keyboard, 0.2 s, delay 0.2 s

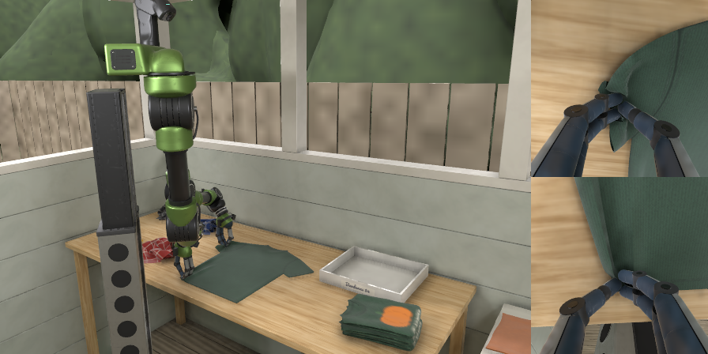R -360 840 1680, -1 100 1, 80 1 -61, 0, tips 0 -6 146, 12 7 146, -12 6 146. L -214 836 1993, -1 100 1, 79 1 -61, 0, tips 0 6 146, 12 -5 147, -12 -5 147. Base. Camera 1659, -1 25 97, 100 2 0

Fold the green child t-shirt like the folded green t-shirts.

R> d3 r8 s3 i1 j2 L> d9 r20 s7 i1 j1
